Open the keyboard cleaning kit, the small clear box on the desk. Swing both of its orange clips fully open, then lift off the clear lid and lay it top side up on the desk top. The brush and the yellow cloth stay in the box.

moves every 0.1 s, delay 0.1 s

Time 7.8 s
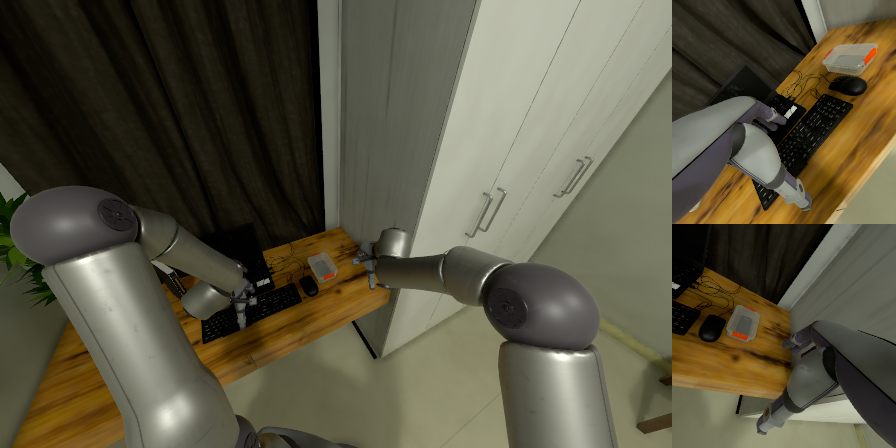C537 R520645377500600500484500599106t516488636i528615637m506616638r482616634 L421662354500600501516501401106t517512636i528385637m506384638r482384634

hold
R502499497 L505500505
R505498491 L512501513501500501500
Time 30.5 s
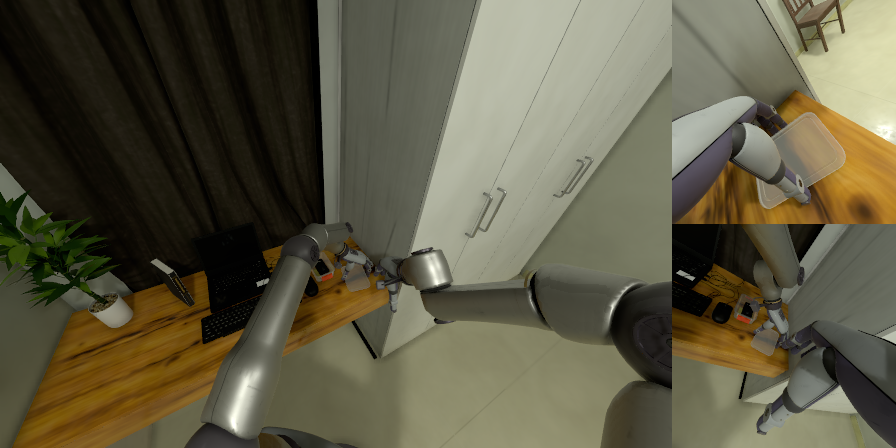C537 R531640354500600500484500599106t516488636i528615637m506616638r482616634 L516693413500600500403500477094t517508637i527397638m505397638r484398633

L500502500
L500504500
L500505500
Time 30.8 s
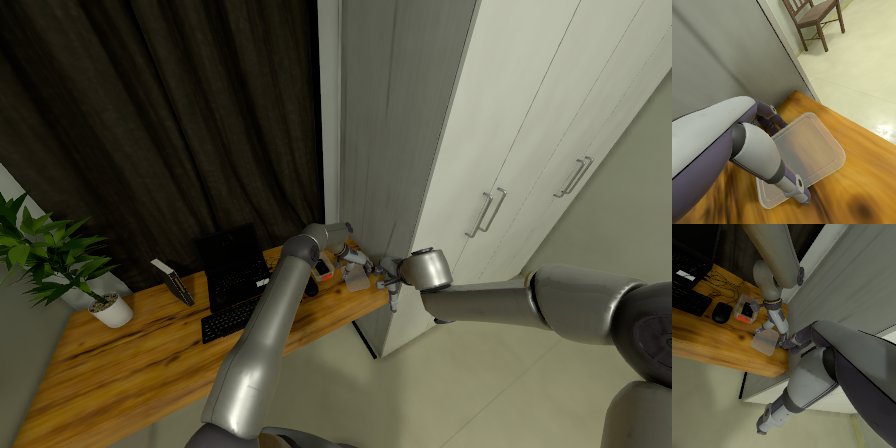C537 R531640354500600500484500599106t516488636i528615637m506616638r482616634 L516693413500600500403500477094t517508637i527397638m506397638r484398633

L500505500
L500505500
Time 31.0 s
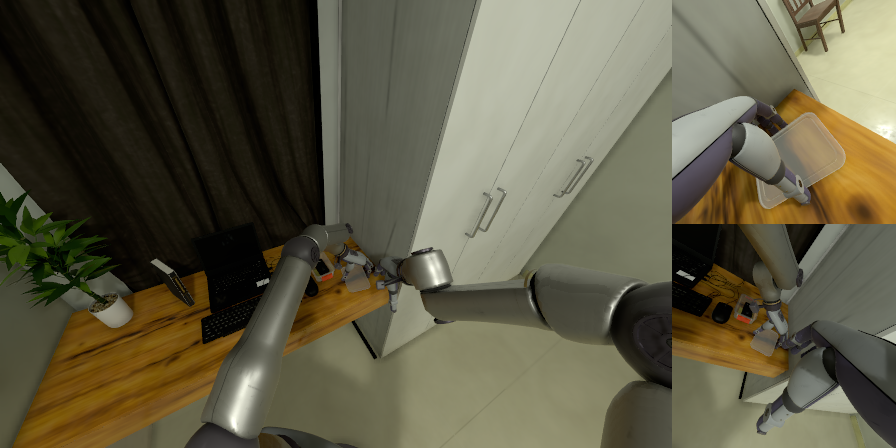C537 R531640354500600500484500599106t516488636i528615637m506616638r482616634 L516694413500600500403500477094t517508637i527397638m506397638r484398633

L500506500
L500500500
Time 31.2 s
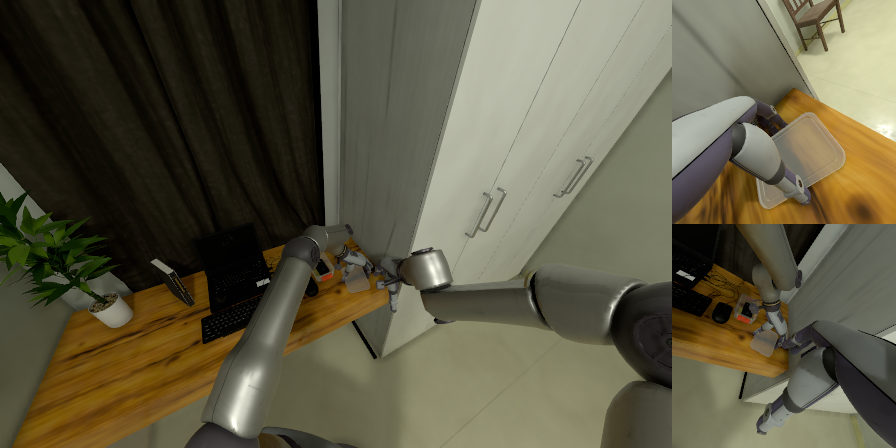C537 R531640354500600500484500599106t516488636i528615637m505616638r482616634 L516695413501600500403501477094t517508637i527397638m505397638r484398633

hold
hold
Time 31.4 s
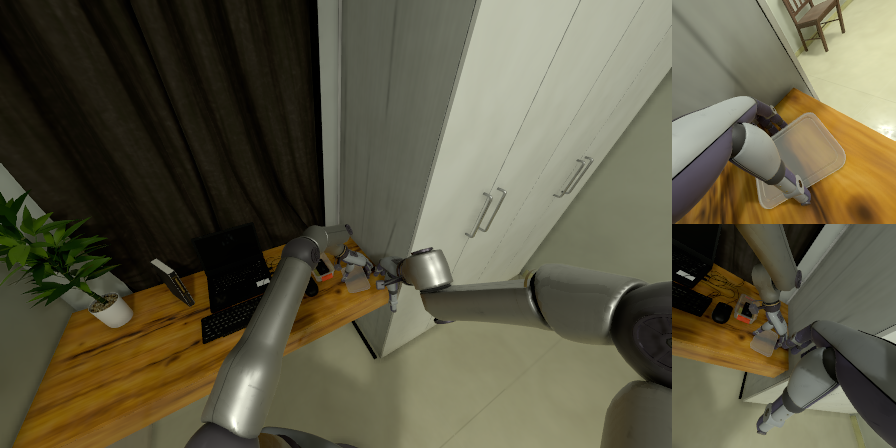C537 R531640354500600500484500599106t516488636i528615637m505616638r482616634 L516695414501600500403501477094t517508637i527398638m506397638r484398633

hold
hold
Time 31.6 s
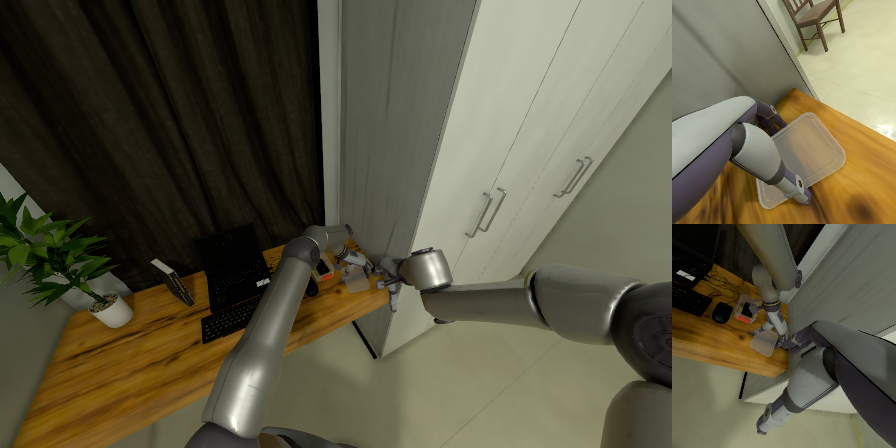C537 R531640354500600500484500599106t516488636i528615637m506616638r482616634 L516695413501600500403501477094t517508637i527398638m505397638r484398633

hold
Lt499489502i500506501m500503500
Lt499496501i500502500m500501500r500501500
Lt500501500i500499500m500499500r500499500
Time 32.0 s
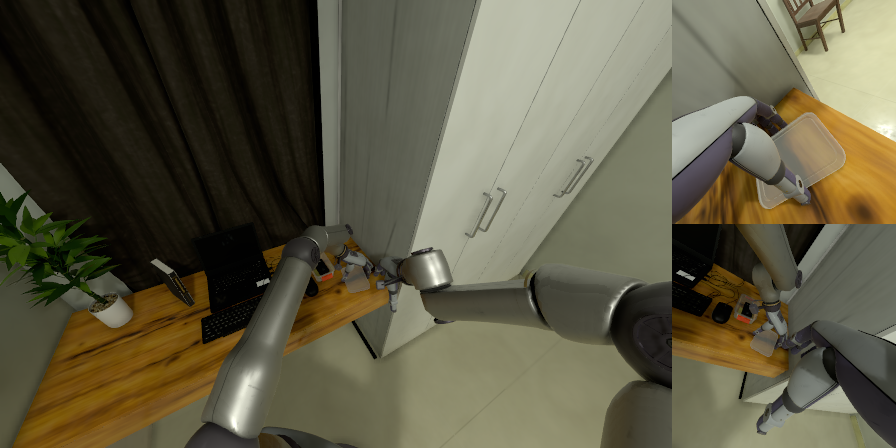C537 R531640354500600500484500599106t516488636i528615637m505616638r482616634 L516695413500600500403501477094t517508637i527398638m505397638r484398633

hold
Lt501500500i500498500m500498500r500498500
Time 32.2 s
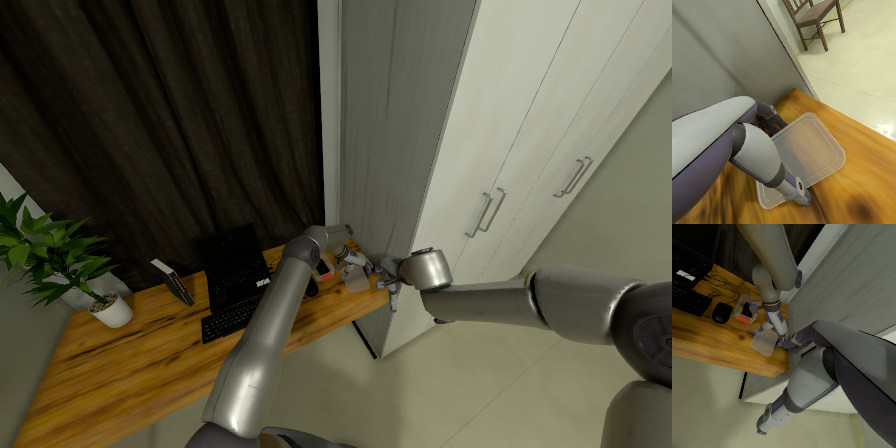C537 R531640354500600500484500599106t516488636i528615637m505616638r482616634 L516695413500600500403500477097t517510636i527396638m506397638r484397633

Li500497500m500497500r500497500
Li500495500m500494500r500495500
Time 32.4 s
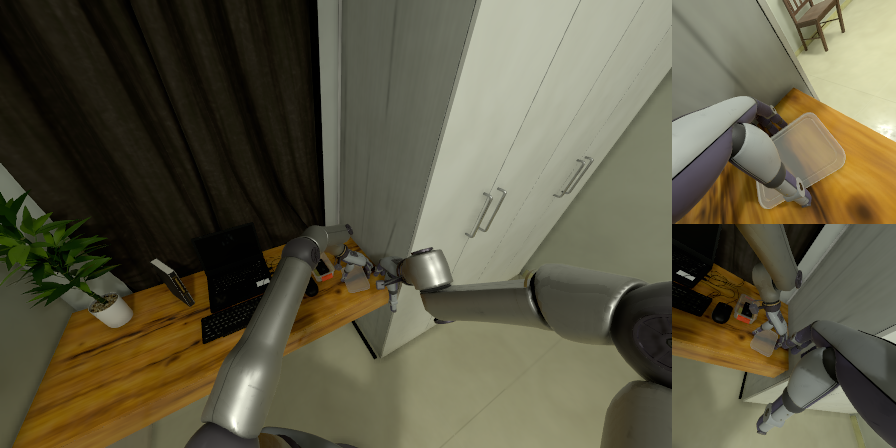C537 R531640354500600500484500599106t516488636i528615637m506616638r482616634 L516695413500600500403500477098t517510636i527396638m505396638r484397633

Lt499501499i501493500m500488500r499491500
Lt499502499m500490500r499492500
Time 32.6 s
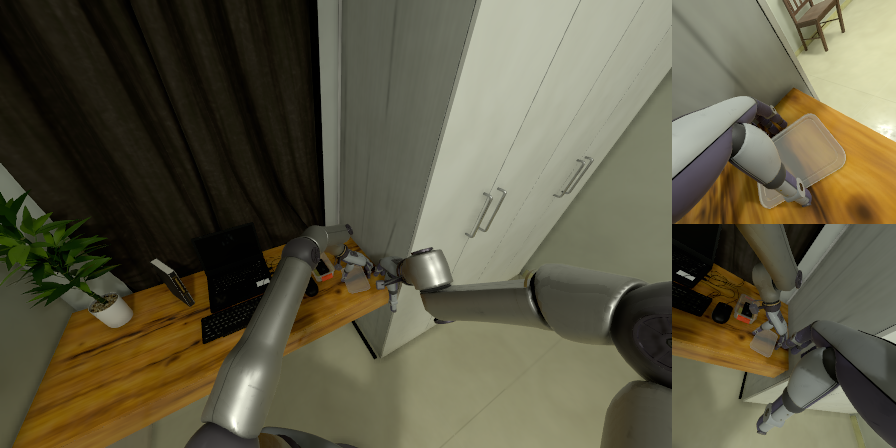C537 R531640354500600500484500599106t516488636i528615637m505616638r482616634 L516695413500600500403500477101t518509637i528392638m505392638r483394633

Li501495499m500494500r499493500
Lt500502500i500496499r500495500
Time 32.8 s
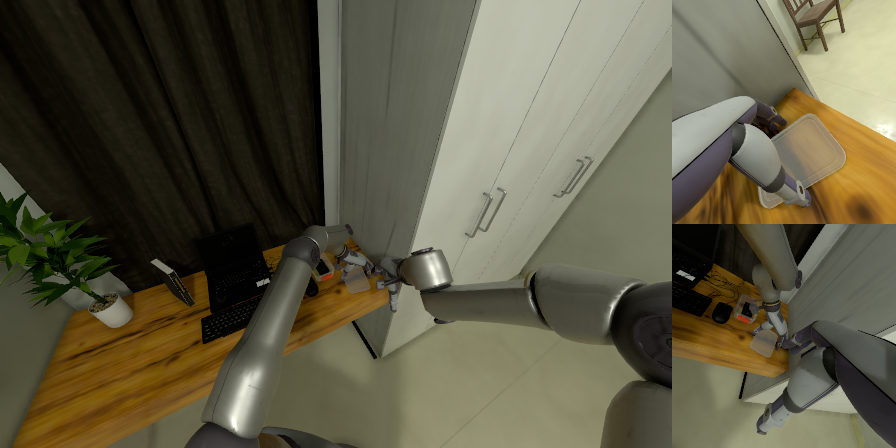C537 R531640354500600500484500599106t516488636i528615637m505616638r482616634 L516695413500600500403500477106t517511636i528388638m505385638r483388634

hold
Lt500501500
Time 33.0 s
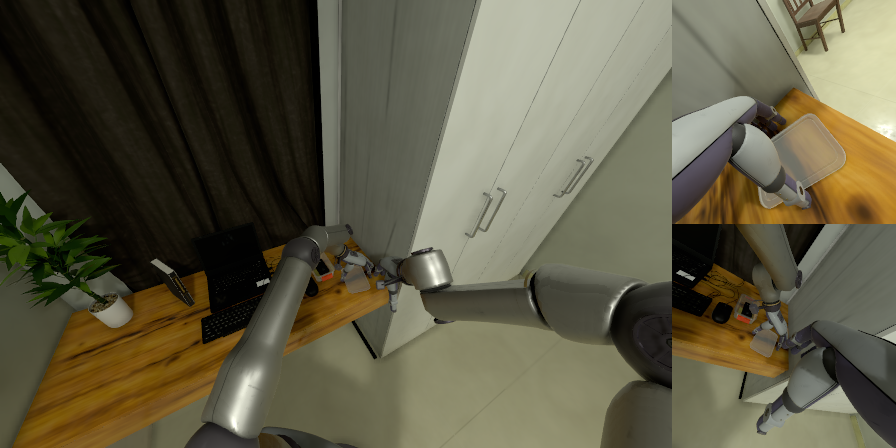C537 R531640354500600500484500599106t516488636i528615637m506616638r482616634 L516695413500600500403500477106t517512636i528386637m505384638r482385634

hold
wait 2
L500499500
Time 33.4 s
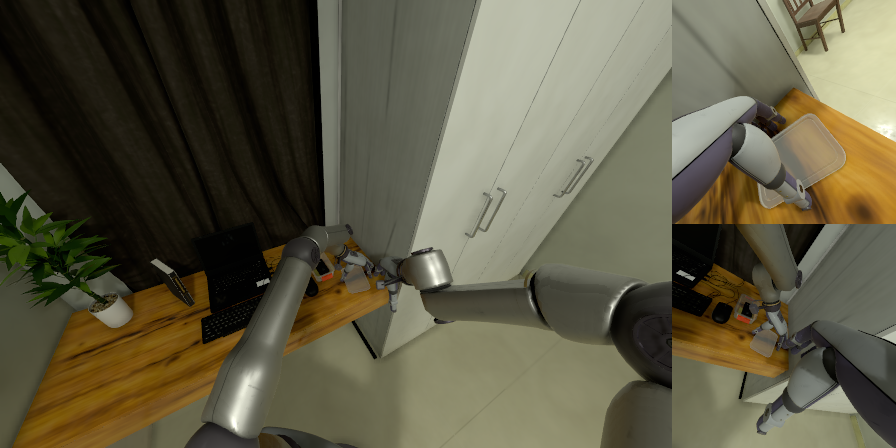C537 R531640354500600500484500599106t516488636i528615637m506616638r482616634 L516695413500600500403500477106t517513636i528385637m506384638r482384634

L500492500
L500483500
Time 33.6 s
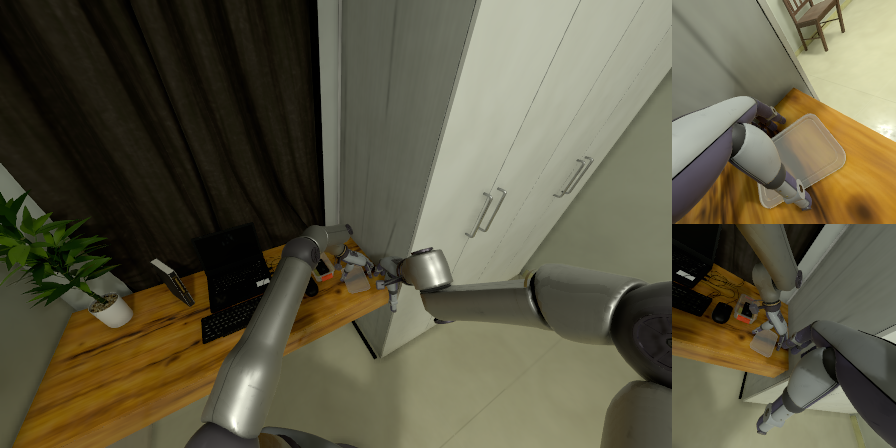C537 R531640354500600500484500599106t516488636i528615637m505616638r482616634 L516695413500600500403500477106t517512636i528385637m505384638r482384634

L500471501
L500464500
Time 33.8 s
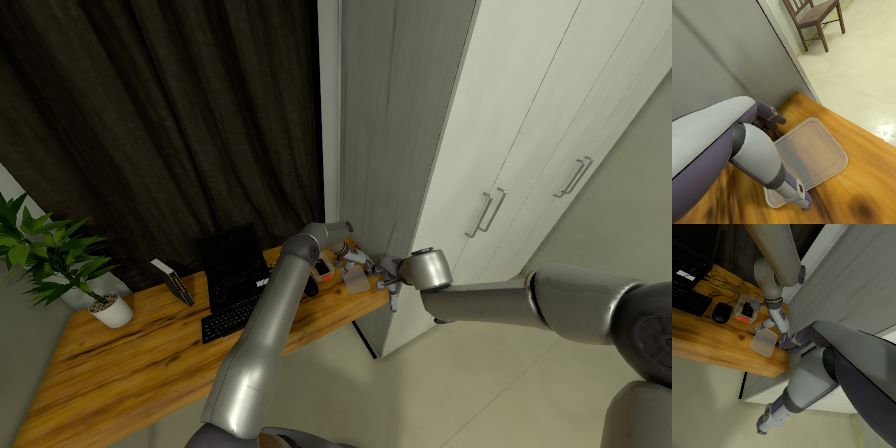C537 R531640354500600500484500599106t516488636i528615637m505616638r482616634 L516690413500600500403500477106t517512636i528385637m505384638r482384634

L500462500
L500463501
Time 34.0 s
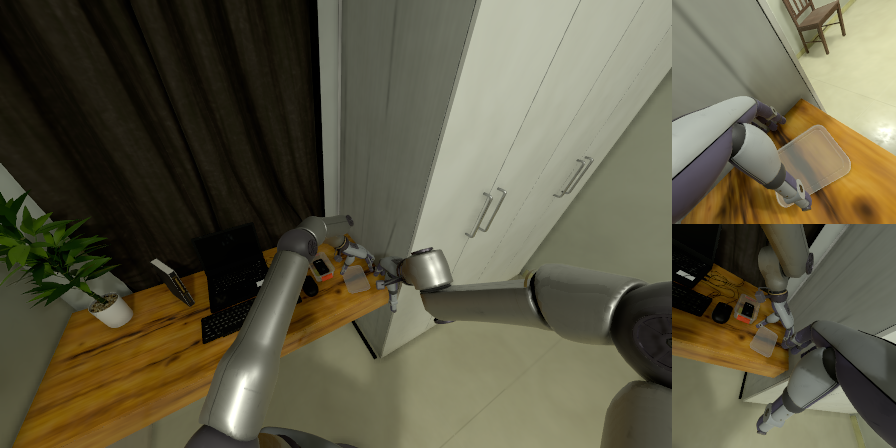C537 R531640354500600500484500599106t516488636i528615637m505616638r482616634 L516682413501600500403501477106t517512636i528385637m506384638r482384634

L500471500
L501479500
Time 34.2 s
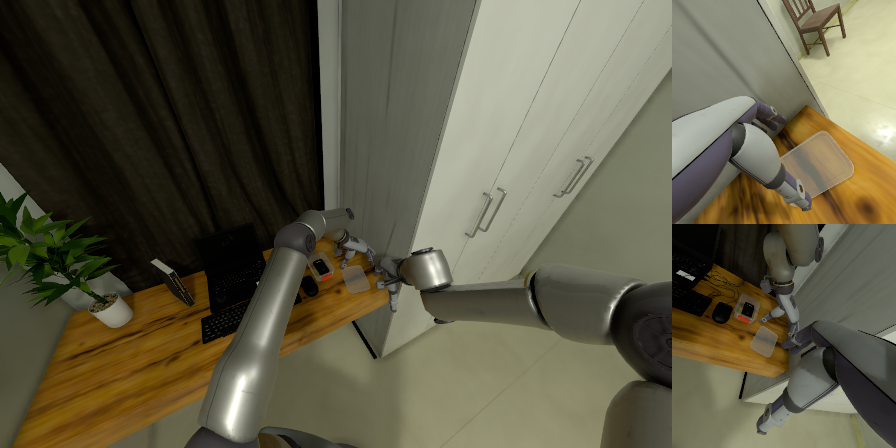C537 R531640354500600500484500599106t516488636i528615637m506616638r482616634 L516674414501600500403501477106t517512636i528385637m505384638r482384634

L501489500
hold
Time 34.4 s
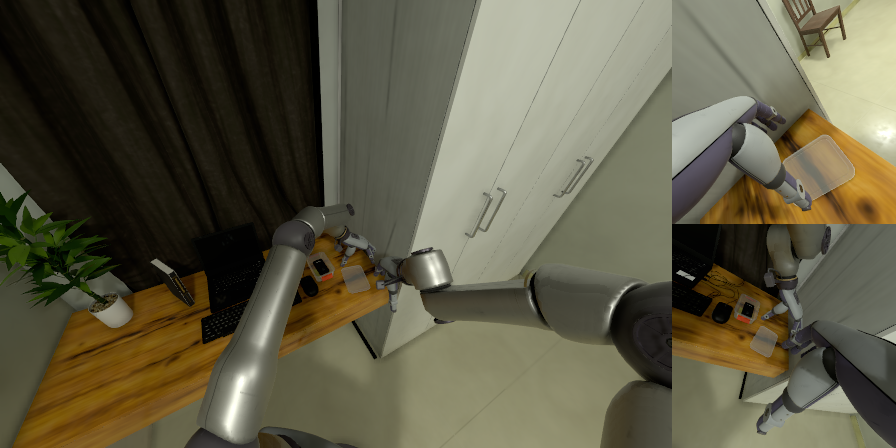C537 R531640354500600500484500599106t516488636i528615637m506616638r482616634 L516671413500600500403500477106t517512636i528385637m505384638r482384634

hold
hold
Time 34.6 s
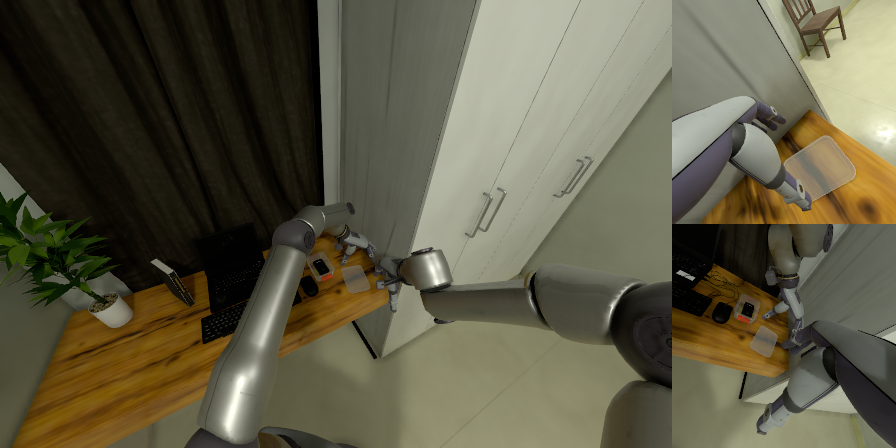C537 R531640354500600500484500599106t516488636i528615637m505616638r482616634 L516670414500600500403500477106t517512636i528385637m506384638r482384634

hold
hold
